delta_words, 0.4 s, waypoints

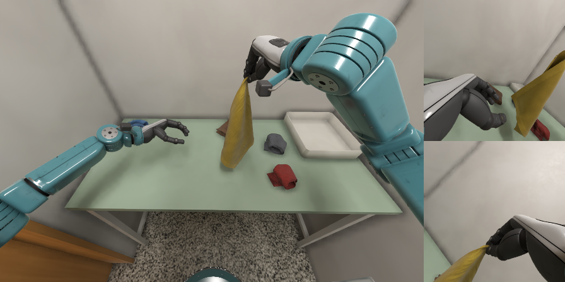R 99 166 394, -15 82 55, -22 -57 79, 0, tips 16 41 124, 22 52 126, 6 42 123. L -104 385 395, 92 35 -19, -20 0 -98, 32, tips 15 -24 124, 21 -70 125, 4 -70 125. Base. Head -5 46. Camera 1366, 0 72 69, 100 0 0

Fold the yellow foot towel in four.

R right 0t504533483i496475488m498495497 L right 0 open 1t500500500i500500500m500500500 B500500500
